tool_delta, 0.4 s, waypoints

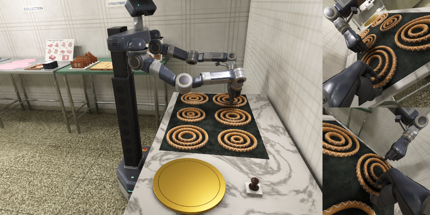R 408 579 1238, 0 100 0, 20 0 98, 12, tips 15 28 124, 16 66 125, 6 44 74, -10 40 66, -22 39 60. L 451 580 1440, 0 100 0, 20 0 98, 13, tips 15 -27 125, 16 -66 125, 6 -43 74, -10 -40 66, -21 -39 59. Base. Camera 617, -2 43 90, 100 5 0

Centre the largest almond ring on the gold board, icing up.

R500500517500500500494t500504500i500496500m500500500r500500500l500500500 L500500516500500500491t500493499i500504500m500500500r500500500l500500500 B500500500
